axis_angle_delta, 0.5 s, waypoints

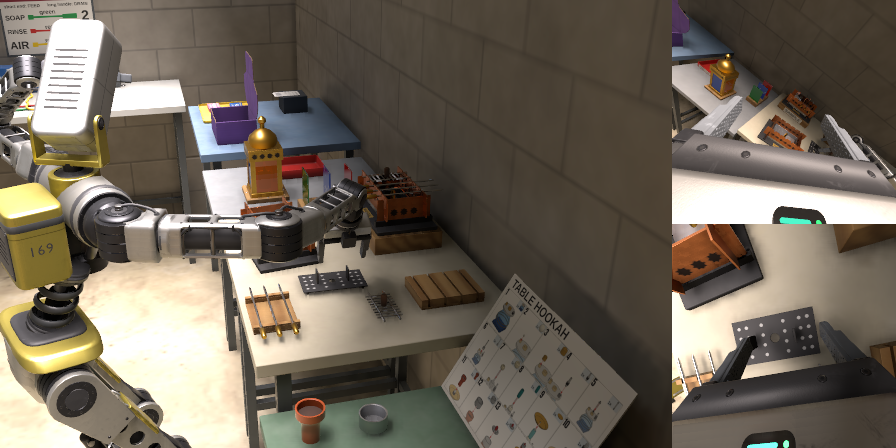R 581 -202 919, 17 38 -91, 92 -39 1, 94. L 253 277 1300, 97 -5 -23, 2 -96 29, 110. Base. Camera -352 -1466 1705, 54 74 -41, 81 -59 -1

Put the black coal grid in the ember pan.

right position: -2.2 0.6 0.0; rotation: -0.42 0.60 -0.68 0.9
left position: 0.0 0.0 0.0
